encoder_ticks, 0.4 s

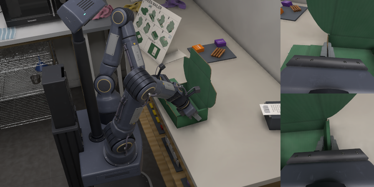R joints -11 16 15 127 -74 30 76, 439 -104 34, 56 8 -82, 11 -99 -2, 21. L joints -14 24 22 144 -125 65 141, 428 121 55, 89 9 -44, 10 -99 0, 2. Torso joints 434. Base. Camera -16 -1250 1109, 13 79 -60, 97 -22 -7
1928,2227,2218,3494,1208,2389,2912,21,1892,2316,2295,3684,625,2790,3648,2,434,0,0,2048

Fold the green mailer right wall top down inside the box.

1928,2259,2206,3492,1193,2397,2922,0,1891,2318,2294,3688,620,2796,3654,1,431,0,0,2048
